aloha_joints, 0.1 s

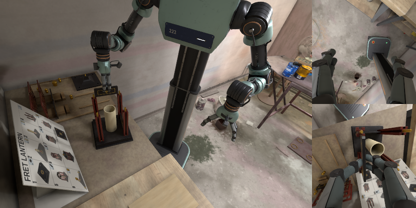R joints -7 32 131 39 -109 -26, 371 -286 1113, 12 10 -99, 64 76 15, 1, tips 0 -10 145, 12 9 146, -12 8 147. L joints -25 26 137 25 -107 110, 270 286 1055, 0 0 -100, 0 -100 0, 126, tips 0 75 145, 12 -74 147, -12 -74 147. Torso joints 945. Base. Camera 909 208 1669, -69 -28 -67, -46 88 11
[-0.443, 0.458, 2.390, 0.432, -1.876, 1.914, 1.00, 0.000, 0.075, 0.145, 0.012, -0.074, 0.147, -0.012, -0.074, 0.147, -0.121, 0.552, 2.291, 0.675, -1.903, -0.448, 0.01, 0.000, -0.010, 0.145, 0.012, 0.009, 0.146, -0.012, 0.008, 0.147, 0.945, 0.000, 0.000, 0.000]

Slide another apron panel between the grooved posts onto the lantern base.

[-0.443, 0.458, 2.390, 0.432, -1.876, 1.914, 1.00, 0.000, 0.075, 0.145, 0.012, -0.074, 0.147, -0.012, -0.074, 0.147, -0.130, 0.540, 2.281, 0.656, -1.893, -0.463, 0.00, 0.000, -0.001, 0.142, 0.012, 0.003, 0.145, -0.012, 0.001, 0.144, 0.945, 0.000, 0.000, 0.000]
